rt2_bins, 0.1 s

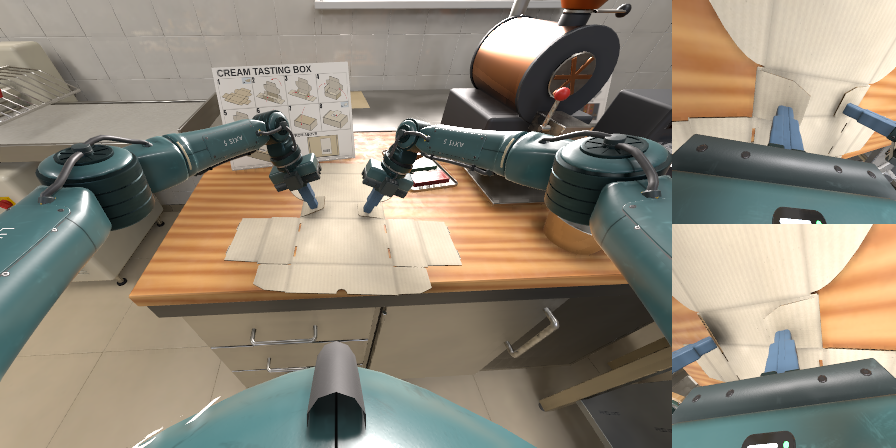R 612 -85 21, 1 38 -93, -3 -93 -38, 0. L 613 60 35, -2 -36 -93, -4 -93 36, 0. Base. Head 0 44. Camera 110 0 437, 73 0 -69, 0 -100 0

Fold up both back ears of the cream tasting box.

0 128 128 128 128 128 128 255 128 125 125 128 128 128 255 128 128 128 128 128
